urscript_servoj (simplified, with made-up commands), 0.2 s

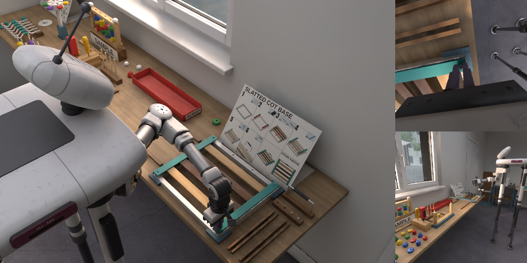R joints -39 81 112 133 112 80 -8, 523 -159 58, 1 0 -100, -100 0 -1, 10. Torso joints 660. Base. Camera -87 -725 1310, 49 55 -68, 75 -66 0
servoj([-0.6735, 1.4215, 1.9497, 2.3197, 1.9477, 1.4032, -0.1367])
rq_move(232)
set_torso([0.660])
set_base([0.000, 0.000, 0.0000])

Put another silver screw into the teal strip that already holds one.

servoj([-0.6761, 1.4196, 1.9574, 2.3172, 1.9532, 1.3995, -0.1338])
rq_move(255)
